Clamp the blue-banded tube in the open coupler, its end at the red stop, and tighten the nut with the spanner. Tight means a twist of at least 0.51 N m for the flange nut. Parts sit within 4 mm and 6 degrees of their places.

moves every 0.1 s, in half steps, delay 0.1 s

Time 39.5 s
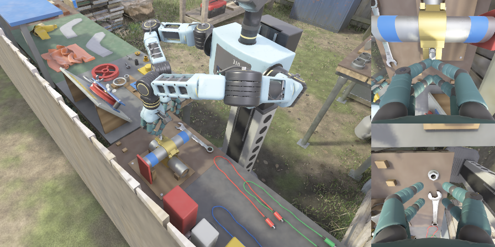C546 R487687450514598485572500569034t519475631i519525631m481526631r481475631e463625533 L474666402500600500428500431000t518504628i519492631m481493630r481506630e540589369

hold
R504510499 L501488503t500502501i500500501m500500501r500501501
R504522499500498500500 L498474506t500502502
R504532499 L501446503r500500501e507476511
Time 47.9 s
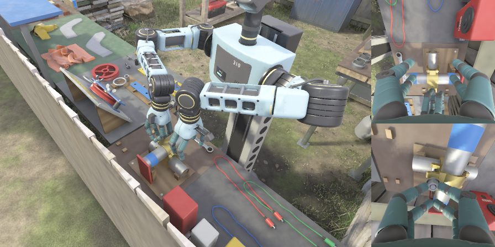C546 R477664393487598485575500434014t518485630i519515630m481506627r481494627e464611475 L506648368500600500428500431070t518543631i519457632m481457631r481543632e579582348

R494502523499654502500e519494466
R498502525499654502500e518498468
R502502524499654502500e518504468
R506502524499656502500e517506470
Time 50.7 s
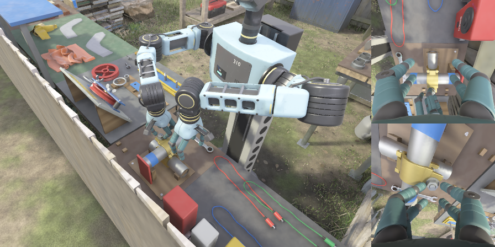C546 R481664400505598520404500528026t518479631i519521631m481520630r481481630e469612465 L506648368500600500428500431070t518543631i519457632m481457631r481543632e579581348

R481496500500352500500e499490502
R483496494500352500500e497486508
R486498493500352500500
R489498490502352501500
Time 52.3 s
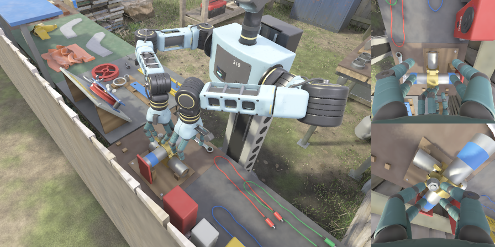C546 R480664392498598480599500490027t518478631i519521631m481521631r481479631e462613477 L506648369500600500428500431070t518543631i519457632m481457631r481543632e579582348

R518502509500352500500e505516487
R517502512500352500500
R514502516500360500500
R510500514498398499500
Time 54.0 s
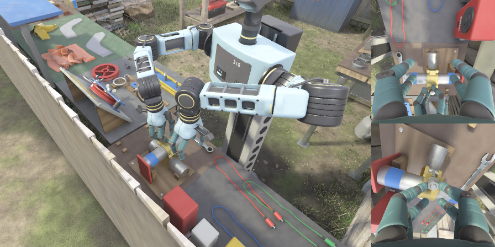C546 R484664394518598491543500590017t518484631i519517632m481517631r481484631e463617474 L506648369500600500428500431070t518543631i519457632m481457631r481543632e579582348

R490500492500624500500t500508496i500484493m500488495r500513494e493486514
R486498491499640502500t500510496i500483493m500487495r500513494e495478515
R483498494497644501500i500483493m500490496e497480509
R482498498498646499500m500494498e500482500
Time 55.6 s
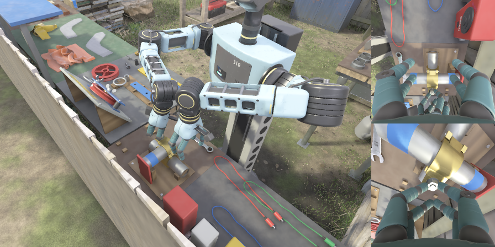C546 R476665397480598507466500406014t518485630i519515631m481507627r481494627e468609468 L506648368500600500428500431070t518543631i519457632m481457631r481543632e579582348

R515498516498646499500
R517498512498646499500e505508491
R518498509500646500500
R519498505500648500500
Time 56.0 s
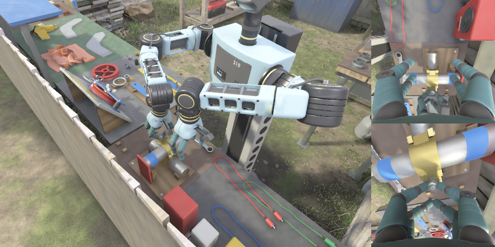C546 R478665400492598519408500461014t518484630i519515631m481507627r481494627e469612465 L506648368500600500428500431070t518543631i519457632m481457631r481543632e579582348

R521498501500648500500
R520498497500646500500e491508514
R517498493500646500500
R516498491500638500500t500508497i500488495m500496498r500504498
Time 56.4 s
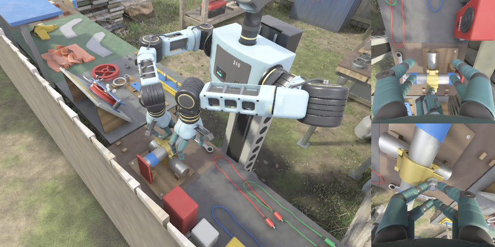C546 R482665400508598519409500541014t518484630i519515631m481507627r481494627e469613466 L506648368500600500428500431070t518543631i519457632m481457631r481543632e579582348

R511498493500602500500t500503499i500496498m500499499r500501499
Rt500499500i500501500m500501500r500499500
Rt500496500i500503500m500503500r500497500
Rt500495500i500504500m500505500r500495500
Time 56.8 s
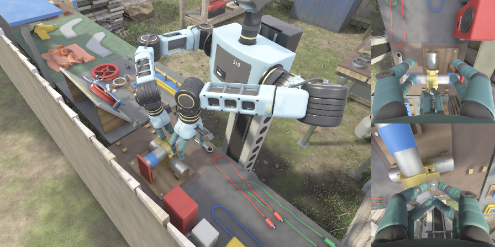C546 R484665398518598511450500586016t518484630i519516631m481507627r481493627e467614468 L506648369500600500428500431070t518543631i519457632m481457631r481543632e579582348

Rm500504500r500496500
Rt500499500i500503500m500504501r500496501
Rm500507502r500493502
R499500504500492500500t500499501m500508503r500491503
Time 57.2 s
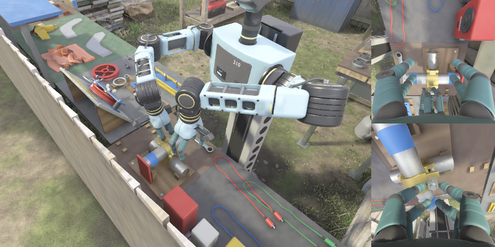C546 R484665398518598510452500588024t518479630i519520631m481512628r481489627e467614469 L506648369500600500428500431070t518543631i519457632m481457631r481543632e579582348

R497498508499454502500i500501500m500507503r500492503
R494498511499410502500m500505502r500494502
R489496513500376500500m500503501e516490480
R487496512500360500500m500502500e515488476
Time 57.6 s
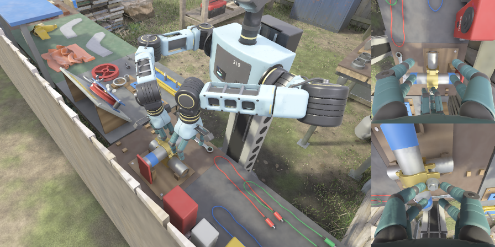C546 R483665399515598513435500576027t518479631i519521631m481519631r481481630e467614468 L506648369500600500428500431070t518543631i519457632m481457631r481543632e579582348

R484496509500354500500e512486483
R483496507502352501500m500501500r500499500e510486489
R482498502502352501500e506488496
R481498500502352501500e500492500
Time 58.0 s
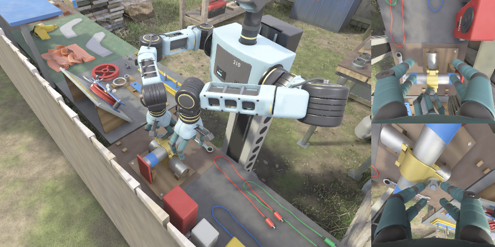C546 R480664400501598520400500507027t518478631i519521631m481521631r481479631e469612465 L506648368500600500428500431070t518543631i519457632m481457631r481543632e579582348

R485498495502352501500e496494505
R486498493502352501500e492494510
R489498490500354500500e489490517
R492498487500354500500
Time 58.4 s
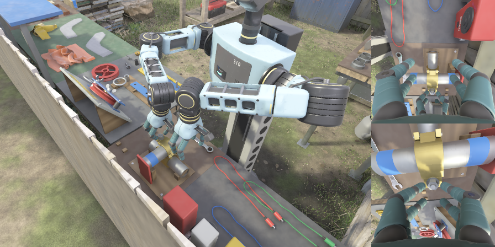C546 R477664399485598515428499431027t518478631i519521631m481521631r481479631e469610466 L506648368500600500428500431070t518543631i519457632m481457631r481543632e579582348

R497498486500352500500
R499498485502352501500
R504498484502352501500e483500530
R506500483502352501500
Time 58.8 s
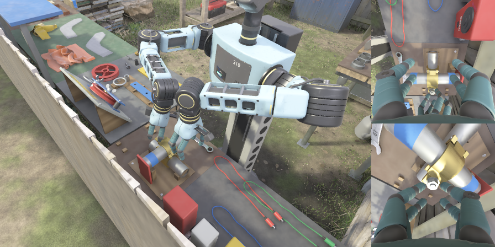C546 R476664396479598499502500400027t518478631i519521631m481521631r481479631e466610470 L506648368500600500428500431070t518543631i519457632m481457631r481543632e579582348

R509498486500352500500
R513500488500352500500
R515500493500354500500
R518500496500352500500e489518517
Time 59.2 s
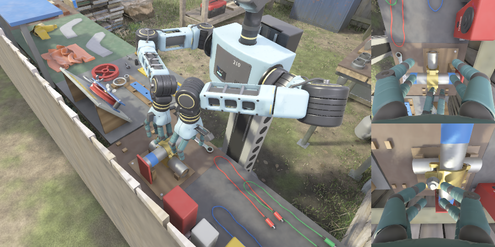C546 R477664392486598484575500434027t518478631i519521631m481521631r481479631e464611475 L506648368500600500428500431070t518543631i519457632m481457631r481543632e579582348

R520500499500352500500e493514512
R520500503500352500500e496516505
R519502505500352500500e501518498 Le497504501
R518500509500352500500e504520489
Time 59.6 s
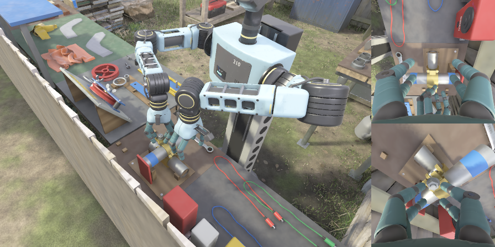C546 R481664392502598480599500511027t518478631i519521631m481521631r481479631e462614477 L506648369500600500428500431070t518543631i519457632m481457631r481543632e579582348

R517502512500352500500e506518483
R514500516500360500500e507514479
R510500514498398499500e506510483
R505500508498442499500e504506489
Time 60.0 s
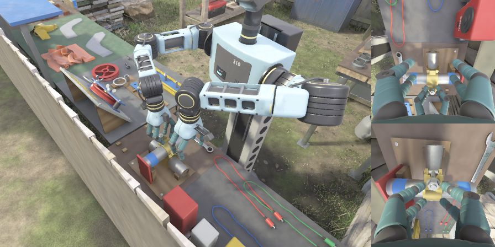C546 R483665393516598488560500580027t518478631i519521631m481521631r481479631e463616475 L506648368500600500428500431070t518543631i519457632m481457631r481543632e579581348

Re505500493
hold
hold
hold
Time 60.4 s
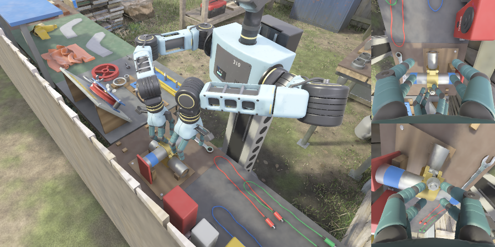C546 R484665394519598492538500592027t518478631i519521631m481521631r481479631e463617474 L506648369500600500428500431070t518543631i519457632m481457631r481543632e579582348

R502498505500496500500t500505500i500495500m500496500r500504500
R502496505501492498500
Rt500505500i500495500m500496500
R501498503500504500500t500504500i500495500m500496500r500504500
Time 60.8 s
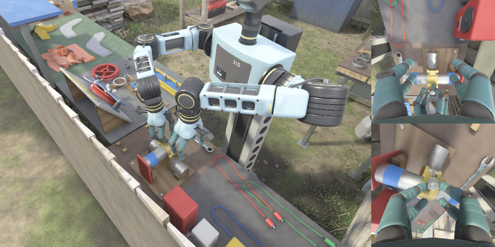C546 R484664394519598492536500593019t518482631i519518631m481518631r481482631e463617474 L506648369500600500428500431070t518543631i519457632m481457631r481543632e579582348

R498500499500544500500t500501500m500496500r500504500
R494500494500590500500t501503499i500496499m500497499r500503499
R490500492500626500500t501507497i500490496m500492497r500507497e492488516
R486500491500642500500t500511495i500485493m500487494r500512494
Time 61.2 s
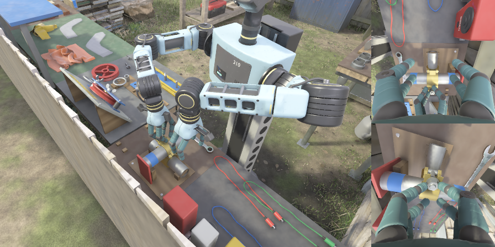C546 R484665393517598488560500580016t518483631i519516631m481515630r481485630e463617475 L506648368500600500428500431070t518543631i519457632m481457631r481543632e579582348

R484498492500648500500t500511495i500485493r500512495
R482498496500648500500t500512495i500484493m500491496
R483498500499650502500t500511496m500495498e503478499
R483498505499650502500e507480488
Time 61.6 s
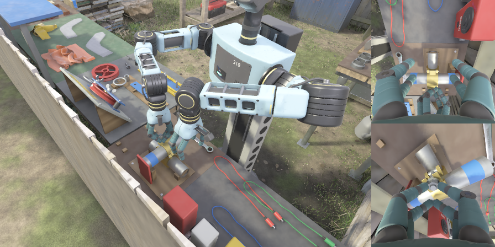C546 R481665392502598480599500511014t518485630i519515631m481506627r481493627e462614477 L506648368500600500428500431070t518543631i519457632m481457631r481543632e579582348

R484498509499650502500e510476484
R485498512497648501500
R486498516499648502500
R489498517500650500500
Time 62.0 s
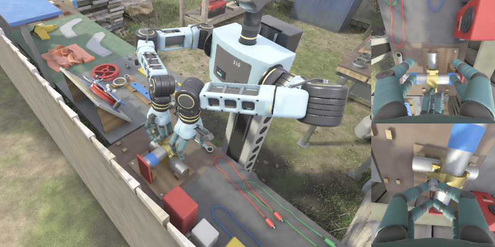C546 R477665393486598485575500433014t518485630i519515631m481506627r481493627e463611475 L506648369500600500428500431070t518543631i519457632m481457631r481543632e579582348

R493498521500650500500e519494466
R496498522499650502500e520492467
R501498522499650502500e520494469
R505498523499648502500
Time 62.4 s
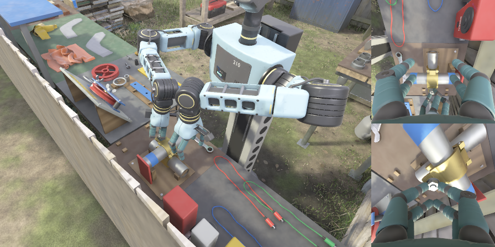C546 R476665396480598500500500400014t518485630i519515631m481506627r481493627e466609470 L506648368500600500428500431070t518543631i519457632m481457631r481543632e579582348

R510498520499648502500
R512498519499648502500
R515498516500650500500e511510483
R517498512500650500500e509506488
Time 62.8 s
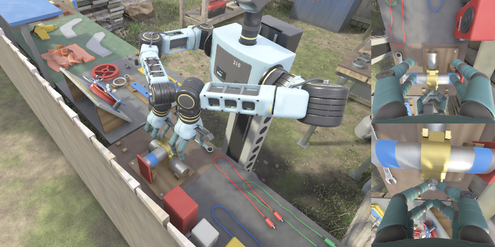C546 R477665399486598515426500433014t518485630i519515631m481506627r481493627e469610466 L506648368500600500428500431070t518543631i519457632m481457631r481543632e579582348

R518498509500650500500
R519498505499648502500
R520498503499648502500
R520498499500648500500
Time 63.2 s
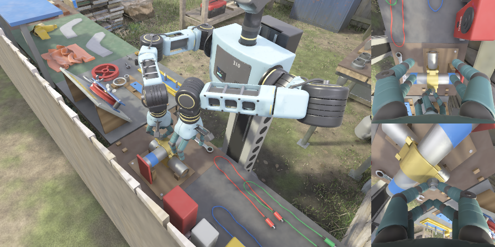C546 R481665400502598521400500510014t518485630i519515631m481506627r481493627e469612465 L506648368500600500428500431070t518543631i519457632m481457631r481543632e579582348

R517498493500650500500e487506519
R515498493500642500500t500508498i500487496m500496499r500504499
R510498495500602500500t500503500i500496499m500499500r500501500
R507498498500558500500t500499500i500501500m500501500r500499500
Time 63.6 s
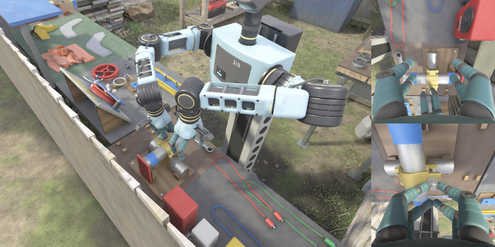C546 R483665398516598513439500579014t518485631i519515631m481506627r481493627e467613467 L506648368500600500428500431070t518543631i519457632m481457631r481543632e579582348

R504498501t500497500i500503500m500503500r500497500
Rt500496499i500505500m500505500r500495500
hold
Rm500506501r500495501
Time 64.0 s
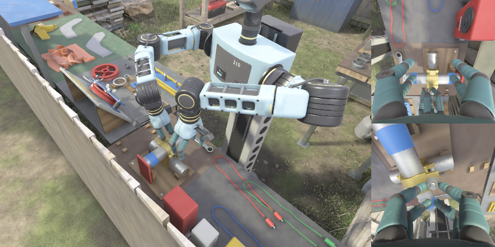C546 R484665398518598510453500588022t518481631i519519631m481509628r481490627e467613469 L506648369500600500428500431070t518543631i519457632m481457631r481543632e579582348

Rt500498500m500508502r500493502
R499498504500492500500i500501500m500508503r500492503
R497498508500454500500m500507503r500493503
R493498512500410500500m500505502r500495502
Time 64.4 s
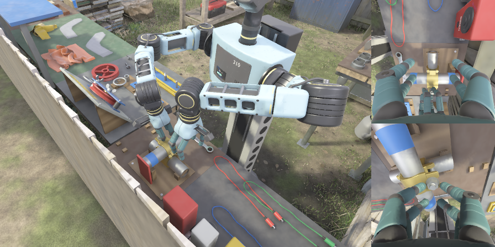C546 R484665398518598511450500587026t518479631i519521631m481517630r481483630e467613469 L506648368500600500428500431070t518543631i519457632m481457631r481543632e579582348

R489498513500374500500r500497501e516494478
R485498512500360500500m500502500e516488480
R484496509500354500500
R483496507500352500500r500499500
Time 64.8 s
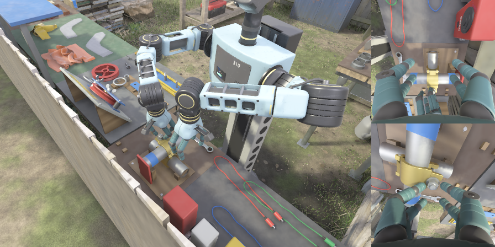C546 R482665400508598519407500538026t518479631i519521631m481521631r481479631e468613466 L506648368500600500428500431070t518543631i519457632m481457631r481543632e579582348

R482496502500352500500
R482498498500352500500e500490500
R483498494502352501500e497486508
R486498493502352501500e493486512
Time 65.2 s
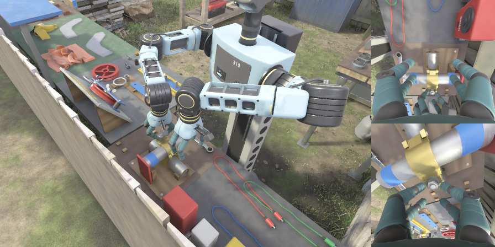C546 R478664400491598518410500457026t518479631i519521631m481521631r481479631e469611465 L506648368500600500428500431070t518543631i519457632m481457631r481543632e579582348

R489498490502352501500e489492517
R492498487500354500500e486496522
R497498484501354498500e484498526
R499500485501352498500e484498528
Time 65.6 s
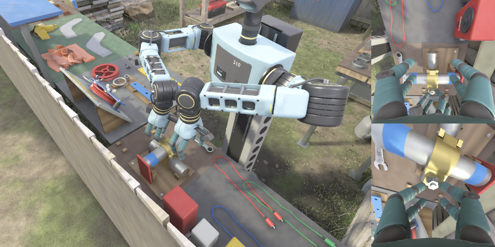C546 R476664397480598506471500404026t518479631i519521631m481521631r481478631e468609467 L506648368500600500428500431070t518543631i519457632m481457631r481543632e579582348

R504498484500352500500
R507498486500352500500
R511498487500352500500
R515500488500352500500
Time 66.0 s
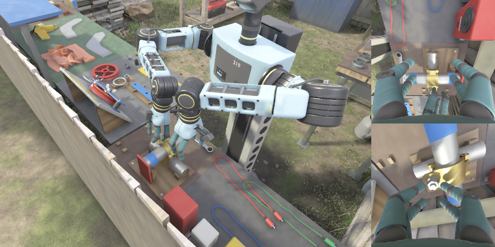C546 R477664394482598490551500414026t518479631i519521631m481521631r481478631e465609472 L506648369500600500428500431070t518543631i519457632m481457631r481543632e579582348

R516500491500352500500e486514527
R517500495498352499500
R518500498498352499500
R518500502498352499500
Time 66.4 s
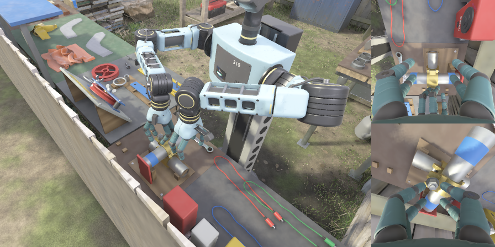C546 R479664392496598480598500480026t518479631i519521631m481521631r481478631e463612477 L506648368500600500428500431070t518543631i519457632m481457631r481543632e579582348

R519500507500352500500
R519502511500352500500e503516491 Le497498501
R517502512500352500500e508512484
R514500514498360499500e509508480
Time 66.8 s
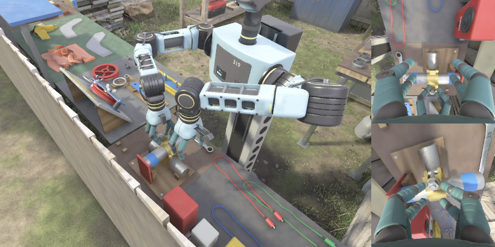C546 R483665393512598484581500558026t518479631i519521631m481521631r481478631e462616477 L506648369500600500428500431070t518543631i519457632m481457631r481543632e579582348

R510500512498398499500
L501498503
hold
R501498504500494500500
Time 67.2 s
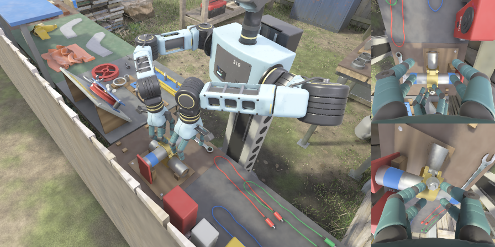C546 R484665394519598492540500592026t518479631i519521631m481521631r481478631e463617475 L506648368500600500428500431070t518543631i519457632m481457631r481543632e579581348

hold
hold
hold
R501500503500490500500t500504500i500495500m500496500r500505500
R503500503500484500500
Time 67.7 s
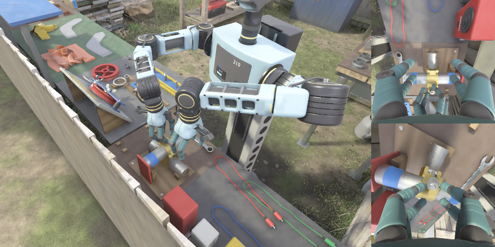C546 R484665394519598492538500592026t518479631i519521631m481521631r481479631e463617475 L506648369500600500428500431070t518543631i519457632m481457631r481543632e579581348

R503500503500484500500i500495500m500496500
R501500503500498500500t500504500i500495500m500496500r500505500
R499500497499542502500i500497500m500496500
R495500492499590502500i500494498m500495498r500505498
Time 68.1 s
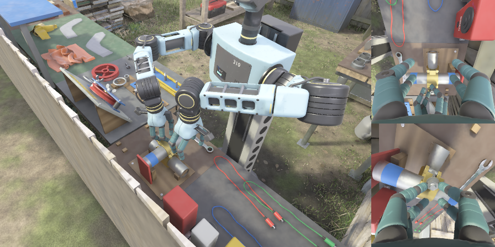C546 R484665394520598493533500594017t518483631i519516631m481517631r481484631e464617474 L506648369500600500428500431070t518543631i519457632m481457631r481543632e579581348

R491500490499626502500t500505498i500488495m500491496r500509496e491492520
R486498491498642499500t500509496i500483493m500487494r500513494e492486516
R484498492498648499500i500484493e495478515
R482498496498650499500t501510496i500483493m500491497r500509497
